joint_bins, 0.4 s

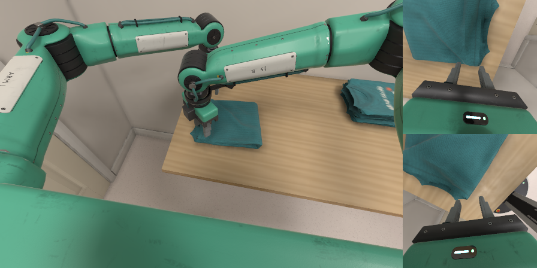R joints 101 6 -108 102 -82 76 -40, 472 63 85, 0 -8 -100, -74 -67 5, 44. L joints 88 23 -93 83 92 -84 -122, 643 62 88, -4 -6 -100, 5 100 -6, 44. Torso joints 558. Base. Camera 127 12 558, 56 9 -82, 15 -99 0

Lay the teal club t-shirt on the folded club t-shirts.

132 140 124 142 126 124 185 103 129 114 127 117 129 122 134 102 128 128 128 128
